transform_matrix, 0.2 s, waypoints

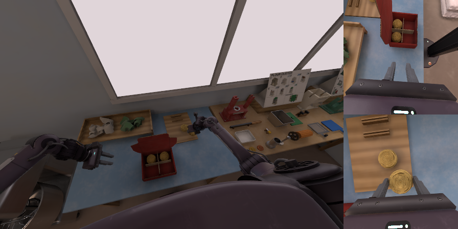R 543 -313 85, 32 -2 -95, -7 -100 0, 66. L 422 241 224, -4 -50 -87, -100 9 0, 28. Base. Head -16 50. Camera 130 -21 862, 61 -18 -77, -27 -96 0
right matrix: 0.946 -0.073 0.315 0.543 -0.070 -0.997 -0.021 -0.313 0.316 -0.002 -0.949 0.085; gripper: 0.066
left matrix: -0.075 -0.996 -0.043 0.422 -0.864 0.087 -0.496 0.241 0.498 0.000 -0.867 0.224; gripper: 0.028
base: 0.000 0.000 0.000
head: -0.279 0.874

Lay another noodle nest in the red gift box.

right matrix: 0.947 -0.072 0.313 0.507 -0.069 -0.997 -0.020 -0.303 0.313 -0.002 -0.950 0.102; gripper: 0.065
left matrix: -0.075 -0.996 -0.043 0.422 -0.864 0.087 -0.496 0.242 0.498 0.000 -0.867 0.224
